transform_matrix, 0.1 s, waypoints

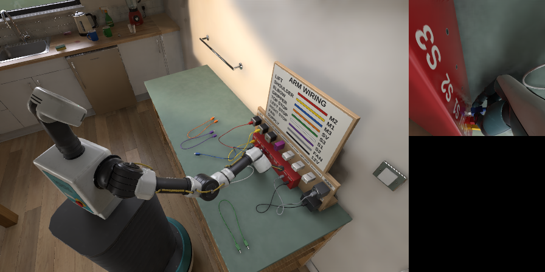R 638 -509 39, 97 21 -11, -15 16 -98, 0, tips 6 41 121, 16 59 126, 7 45 63, -10 43 55, -22 42 51. Base. Camera -207 -639 1039, 60 35 -72, 45 -89 -6
matrix: 0.186 -0.150 0.971 0.638 -0.964 0.164 0.210 -0.509 -0.191 -0.975 -0.114 0.039; gripper: 0.000; thumb: 0.006 0.041 0.121; index: 0.016 0.059 0.126; middle: 0.007 0.045 0.063; ring: -0.010 0.043 0.055; little: -0.022 0.042 0.051
base: 0.000 0.000 0.000

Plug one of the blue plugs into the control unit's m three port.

matrix: 0.182 -0.131 0.974 0.647 -0.966 0.161 0.203 -0.511 -0.184 -0.978 -0.097 0.045; thumb: 0.018 0.063 0.112; index: 0.022 0.028 0.110; middle: 0.007 0.045 0.062; little: -0.021 0.040 0.053
